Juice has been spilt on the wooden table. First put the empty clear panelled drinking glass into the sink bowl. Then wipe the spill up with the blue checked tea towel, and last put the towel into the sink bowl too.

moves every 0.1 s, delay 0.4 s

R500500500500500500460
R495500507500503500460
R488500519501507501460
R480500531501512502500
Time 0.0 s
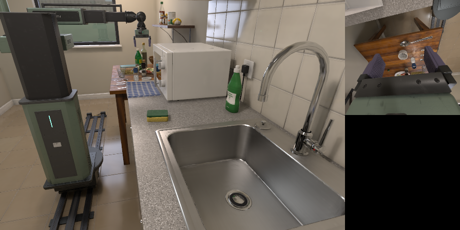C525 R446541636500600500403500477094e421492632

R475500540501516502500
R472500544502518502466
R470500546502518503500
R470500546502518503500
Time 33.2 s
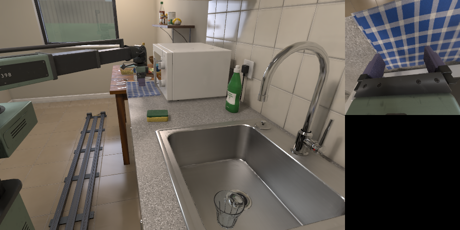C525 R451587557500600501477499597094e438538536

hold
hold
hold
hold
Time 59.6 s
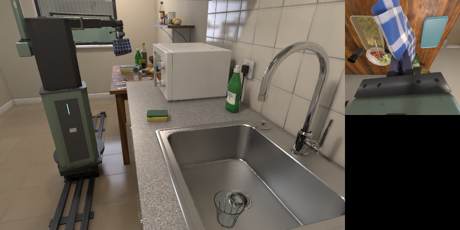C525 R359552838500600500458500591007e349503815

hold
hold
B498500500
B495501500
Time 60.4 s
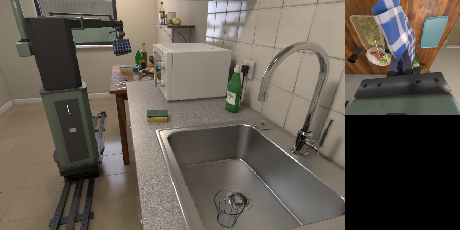C525 R359552837500600500458500591007e349503814

B476505500
B472506500
B469506500
B466507500
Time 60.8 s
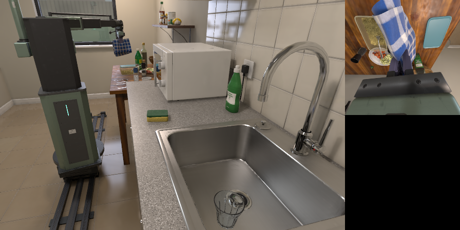C525 R360552830500600500458500591007e351503807

B463508500
B459509500
B456510500
B453510500
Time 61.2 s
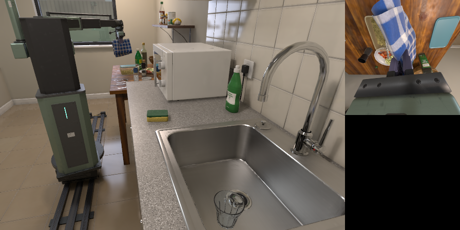C525 R364552817500600500458500591007e354503794

B450510500
B447511500
B445512500
B442512500
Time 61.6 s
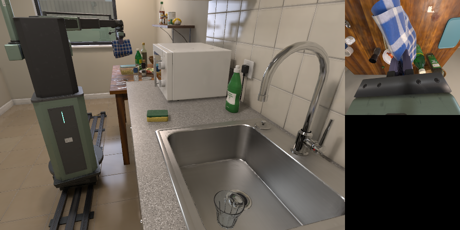C525 R368552798500600500458500591007e358503775

B440513500
B438514500
B436513500
B434514500
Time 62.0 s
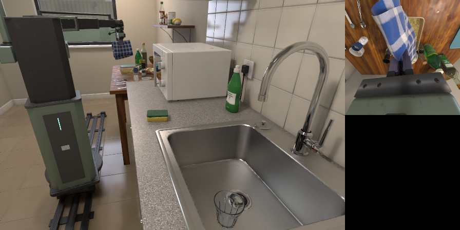C525 R374552774500600500458500591007e364503751

B433515500
B431514500
B430514500
B428516500
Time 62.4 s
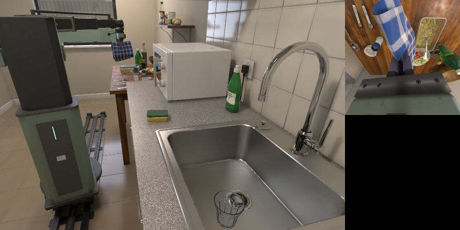C525 R381552746500600500458500591007e371503723

B427516500
B427515500
B427515500
B427516500
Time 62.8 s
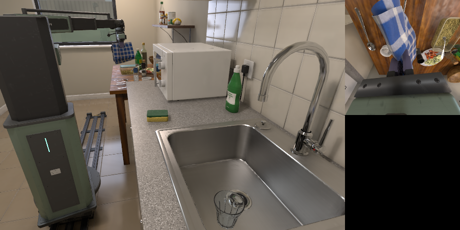C525 R388552715500600500458500591007e378503692

B427516500
B427515500
B427515500
B427516500
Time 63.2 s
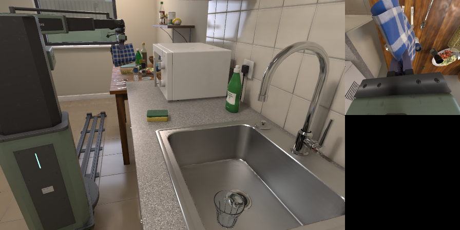C525 R396552683500600500458500591007e386503660

B428516500
B429515500
B430514500
B431514500
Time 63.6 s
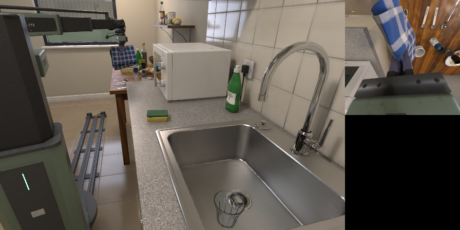C525 R403552651500600500458500591007e394503628

B433515500
B435514500
B437513500
B439513500
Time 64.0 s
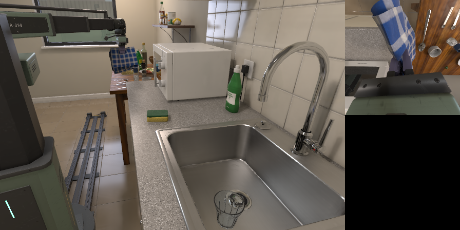C525 R411552620500600500458500591007e401503597

B441513500
B443512500
B446511500
B449511500
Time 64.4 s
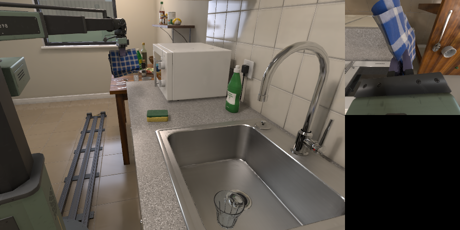C525 R418552592500600500458500591007e408503569

B451511500
B454510500
B457509500
B461508500
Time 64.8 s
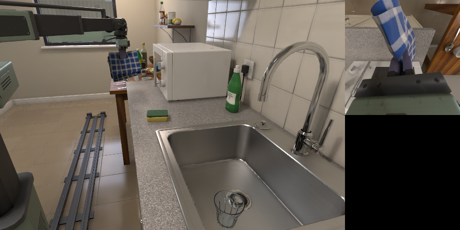C525 R423552569500600500458500591007e414503545

B464508500
B467507500
B471506500
B475506500
